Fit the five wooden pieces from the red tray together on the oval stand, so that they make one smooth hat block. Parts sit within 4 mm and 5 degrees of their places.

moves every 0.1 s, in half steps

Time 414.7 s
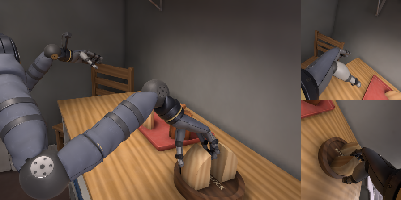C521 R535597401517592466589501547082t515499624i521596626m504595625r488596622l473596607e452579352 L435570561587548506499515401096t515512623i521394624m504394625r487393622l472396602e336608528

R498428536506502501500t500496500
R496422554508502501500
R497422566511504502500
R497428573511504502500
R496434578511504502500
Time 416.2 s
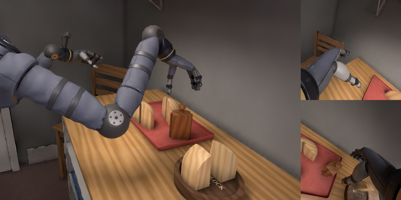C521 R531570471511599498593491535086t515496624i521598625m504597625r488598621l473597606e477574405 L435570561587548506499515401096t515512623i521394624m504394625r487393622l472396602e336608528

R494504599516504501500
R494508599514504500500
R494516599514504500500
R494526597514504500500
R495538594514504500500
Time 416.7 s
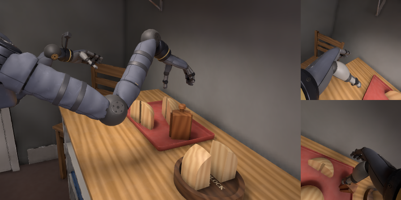C521 R529573496510599509594488531086t515496624i521598625m504597625r488598621l473597606e474574424 L435570561587548506499515401096t515512623i521394624m504394625r487393622l472396602e336608528

R496546588514504500500
R496550581514504500500
R495550569513504498500e485506528
R495546545509504499500e496502505
R499538520e499504496
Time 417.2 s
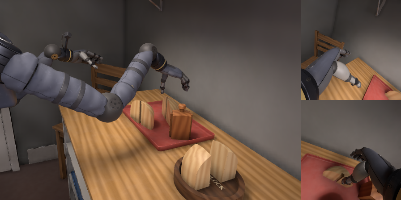C521 R528586516511598519595484525086t515496624i521598625m504597625r488598621l473597606e469576433 L435570562587548506499515401096t515512623i521394624m504394625r487393622l472396602e336608528

R501522504503500500500
hold
hold
hold
hold
R502514499t500505500i500495500m500495500r500495500l499495502
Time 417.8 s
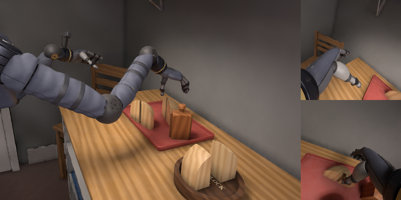C521 R528589517511597521595484525086t515496624i521597625m504597625r488598621l473597606e469577432 L435570561587548506499515401096t515512623i521394624m504394625r487393622l472396602e336608528

R502528499
R499544498t500504500i500495500m500495500r500495500l500495502
R499554498t500504500i500495500m500495500r500495500l500495501
R499560498t500504500i500495500m500495500r500495500l500496500
R500558500t500504500i500495500m500495500r500495500l499497500
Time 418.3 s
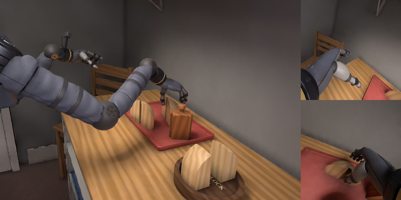C521 R528600517510597521596484525070t515503625i521589625m504589625r488590621l474585610e466582430 L435570561587548506499515401096t515512623i521394624m504394625r487393622l472396602e336608528

R500548500t500504500i500495500m500495500r500495500l499501499
R500534500t500504500i500495500m500495500r500495500l499503498
R500518500t500504500i500495500m500495500r500495500l499504498
Rt500504500i500495500m500495500r500495500l499508498
Rt500504500i500495500m500495500r500495500
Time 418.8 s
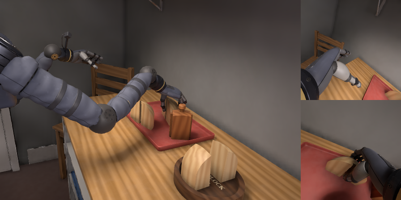C521 R528608517510597521596484525056t515510625i521581625m504581625r488581621l473586610e464584430 L435570561587548506499515401096t515512623i521394624m504394625r487393622l472396602e336608528

Rt500504500i500495500m500495500r500495500
Rt500504500i499500500m500495500r500495500
Rt499500500i500501500m500498500r500495500
Rt500513499i500493499m500497499r500496500
Rt501527495i500485498m500493498l500499500
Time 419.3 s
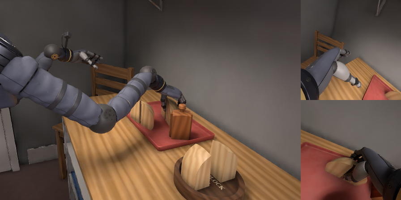C521 R528608517511597521596484525045t515516624i521577625m504577625r488574621l473590609e464584430 L435570561587548506499515401096t515512623i521394624m504394625r487393622l472396602e336608528

Rt503537490i499480496m500490497
Rt503531490l500498500
Rt503533489i499478495m501486497r500495500l500498501
Ri500477495l500497501
R500498500r500495499l500498500
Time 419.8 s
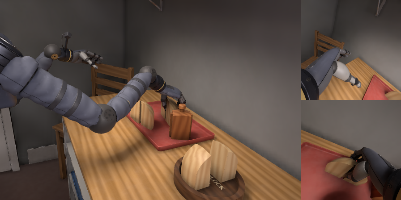C521 R528608517511597521595484525041t515520624i521575625m504576625r488572622l473587610e464584430 L435570561587548506499515401096t515512623i521394624m504394625r487393622l472396602e336608528

R500482500t503534489r500495499l500501500
R500460497t503527493i499483496m500489497r500496499l500501500
R501428492500502500500t503526493i499484496m500490497r500497499
R502408482500506500500t503530492i499482496m500489497l500501500
R506398464500512500500t503534489i499480495m500488496r501497499l500501500e526468492
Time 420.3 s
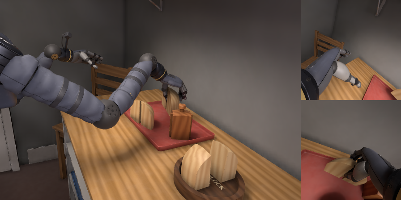C521 R529593514511597520596484522041t516519624i521575625m504575626r487571621l472588610e467581430 L435570562587548506499515401096t515512623i521394624m504394625r487393622l472396602e336608528

R509404447500516500500t503535489i499479495e527470483
R511406439500520500500e526470484
R511408436500522500500
R512410433500522500500
R513416428498522501500
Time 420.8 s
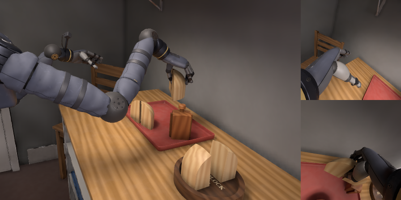C521 R532571499515597518599484506041t516519624i521575625m504575625r488571621l473588610e474573427 L435570562587548506499515401096t515512623i521394624m504394625r487393622l472396602e336608528

R516430418498526501500
R518448407500528500500
R519466399500530500500
R520480393500530500500
R520490393498530501500e509500443
